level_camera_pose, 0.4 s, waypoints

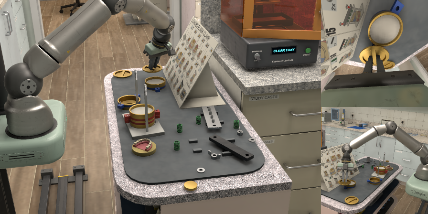R -51 664 1766, -26 91 31, -77 0 -64, 10. Base. Camera 741, -1 44 90, 100 3 0
R487666691474591531423500436010 B500500500

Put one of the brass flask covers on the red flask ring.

R496663657465591520451500413000
